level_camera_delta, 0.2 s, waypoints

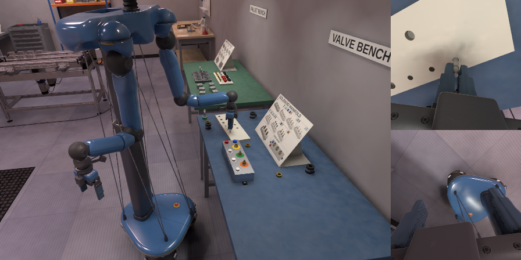R -481 806 830, 0 100 0, -88 0 48, 94. L 209 892 1506, 0 100 0, -37 0 -93, 9. Base. Camera 959, -2 52 86, 100 3 0

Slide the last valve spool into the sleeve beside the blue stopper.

L500499500500500500491 B500500500
